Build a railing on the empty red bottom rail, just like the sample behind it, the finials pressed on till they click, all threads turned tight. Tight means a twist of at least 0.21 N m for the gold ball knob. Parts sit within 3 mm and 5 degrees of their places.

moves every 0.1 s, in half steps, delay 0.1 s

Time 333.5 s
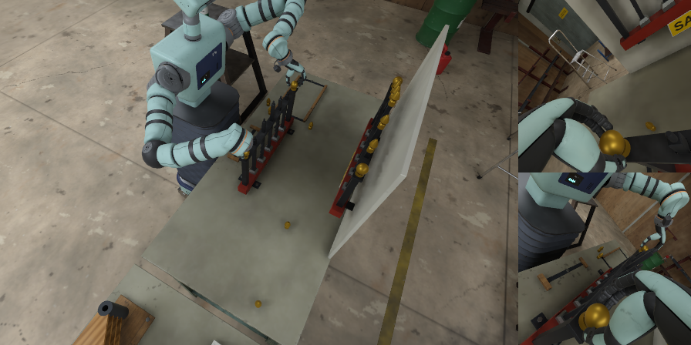C557 R493688393500600500532500595032t512517605i520562605m506562605e424674379 L543688486500600500401500487032t513483604i520438605m505438605e541633554

R498496505
hold
hold
R499496503500502500500t500502500m500499500 L499498503500502500500t500499500
R499496503500504500500t500506500i500496500m500495500 Lt500495500i500504500m500504500
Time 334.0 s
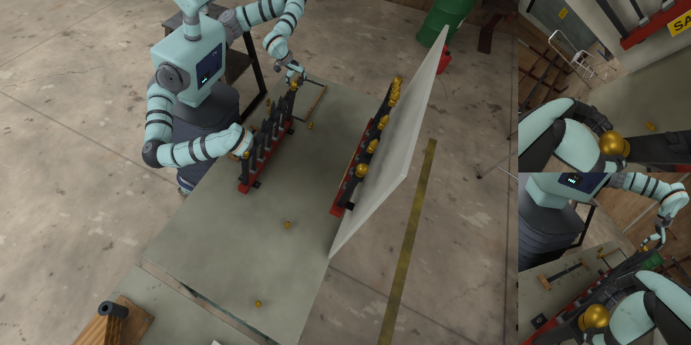C557 R493687393500600500533500595032t512517605i520562605m506562605e423674379 L543688485500600500401500487032t513483604i520438605m505438605e541633554

R499496503500504500500m500495500 L499498503500504500500
R499496503500508500500t501500500i500496501m500495500 L497498504500510500500t500498500i500504500m500504500
R499498503500530500500t500499500i500496501m500500499 L497498504500530500500t500498500i500501500m500501500
R497498504500554500500t501506499i500499500m500498499 L499498503500554500500t500491498i500503499m500504499
R497498504498576501500t501513497i499498498m500495498 L497498504500576500500t500485496i499506499m500506498e527586558
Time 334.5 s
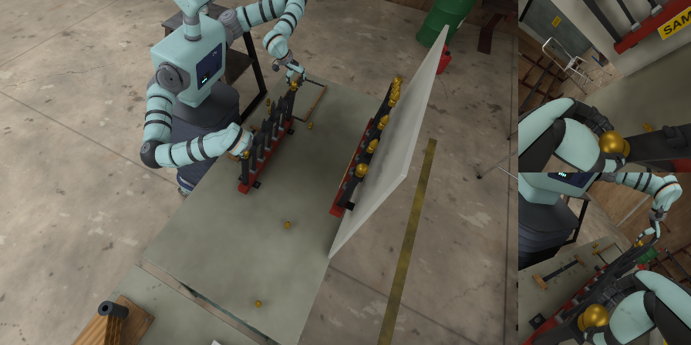C557 R494687393500600500544500590028t512517605i520558606m506558606e421674378 L543688485500600500400500499028t513481605i520441605m505441605e542636556

R499498503498592501500t502519495i499495498m499492498e439496501 L497498504498592501500t500483495i499507498m500507497
R499498503499596498500t502518495i499493498m499491497 L500498504498598501500i499509498m500509497
R499498503501596497500 L502498504500598500500
R498498501502598499500 L501498502500598500500
R498498501500598500500 L501498502498600501500
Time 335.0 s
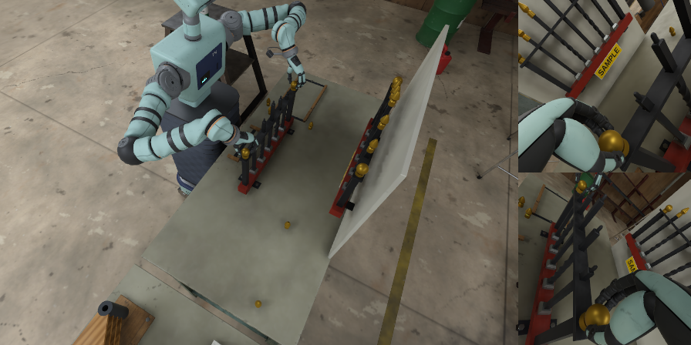C557 R494687393500600500596500528025t512521604i520558605m505558605e404670379 L543688486500600501433499574025t513479604i520441605m506441605e547659573

R498498501500598500500 L501498502498600501500
R498500501500598500500 L501498502498600501500
R498500501500598500500 L500498500498598501500e506542469
R498498501500598500500 L498496501499598503500
R498500501498598501500 L497496499501600502500
